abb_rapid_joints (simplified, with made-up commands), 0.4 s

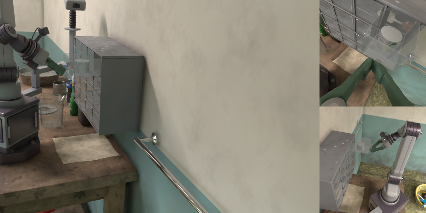R joints 46 -3 130 49 83 49, 263 -38 397, 35 73 -59, 90 -43 0, 0. Camera 903 -987 703, -26 90 -34, 95 31 10
MoveAbsJ [46.3,-2.9,129.6,49.5,82.9,48.9], v10, fine, tool0;
g_MoveTo 0.0;

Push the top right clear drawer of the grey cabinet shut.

MoveAbsJ [32.8,-1.9,128.4,56.4,74.2,55.6], v200, fine, tool0;
